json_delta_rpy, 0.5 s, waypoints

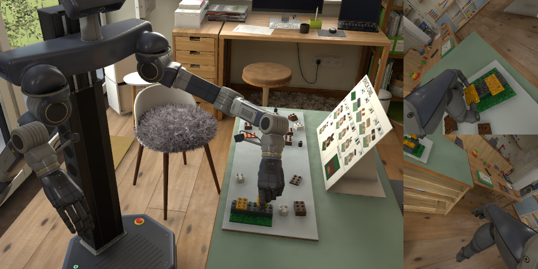R 335 -330 894, 0 0 -100, 100 1 0, 96, tips 15 -12 123, 21 106 124, 4 106 125, -13 107 122, -28 104 102. L 630 120 814, -1 0 -100, -53 85 1, 27, tips 16 -19 107, 17 -76 108, 6 -45 63, -10 -43 55, -22 -42 51. Base. Camera 1083 -692 1601, -56 65 -51, 76 65 0

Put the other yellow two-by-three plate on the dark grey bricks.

{"right": {"position": {"x": -0.5, "y": 0.5, "z": 0.3}}, "left": {"position": {"x": 4.0, "y": -4.0, "z": -3.0}, "rotation": {"roll": -0.1, "pitch": -0.5, "yaw": -2.1}, "grip": 0.12, "thumb": {"thumb_x": 0.1, "thumb_y": -4.9, "thumb_z": -1.1}, "index": {"index_x": -0.1, "index_y": 4.0, "index_z": -1.9}, "middle": {"middle_x": 0.0, "middle_y": 0.0, "middle_z": -0.1}, "ring": {"ring_x": -0.2, "ring_y": -0.3, "ring_z": -0.2}, "little": {"little_x": 0.7, "little_y": 0.7, "little_z": 0.5}}, "base": {"forward": 0.0, "left": 0.1, "turn_left": 0.0}}
